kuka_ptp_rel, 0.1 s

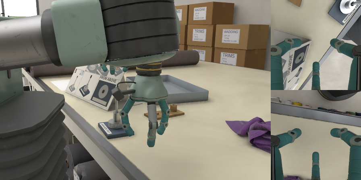R joints 100 10 -95 100 -113 103 139, 441 25 87, 0 0 -100, -13 99 0, 72, tips 0 -44 146, 38 22 147, -38 21 147. L joints 138 78 -116 121 -118 129 -99, 340 408 188, 0 0 -100, -8 -100 0, 70, tips 0 43 146, 37 -21 146, -37 -21 146. Torso joints 260. Base. Camera 395 -569 339, 3 97 -23, 100 -2 1

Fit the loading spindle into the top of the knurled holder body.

END
